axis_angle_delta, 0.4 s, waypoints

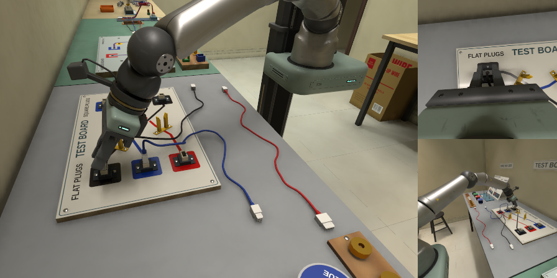R 401 -721 855, 1 -52 -85, -100 -1 -1, 21. Camera 823 -648 1172, -78 27 -57, 30 95 4

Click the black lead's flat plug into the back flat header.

position: -0.1 0.1 0.0; rotation: 0.95 0.29 -0.15 0.5; gripper: 3.6
